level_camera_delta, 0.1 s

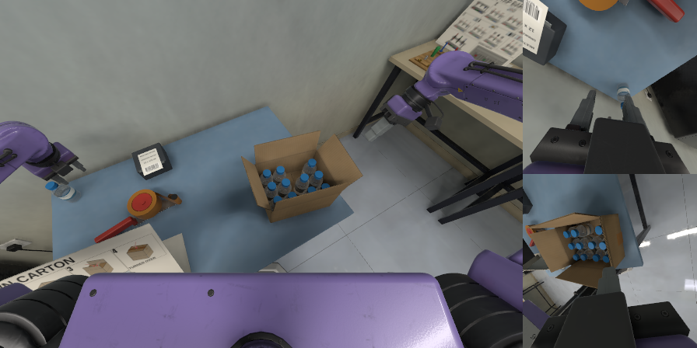R 335 466 403, -46 88 -13, 85 48 24, 0. L -613 553 318, -29 95 12, -52 -5 -85, 49. Base. Head 0 60. Camera 759, 0 87 50, 100 0 0

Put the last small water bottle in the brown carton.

R500500500 L409529502507490507500 B500500500
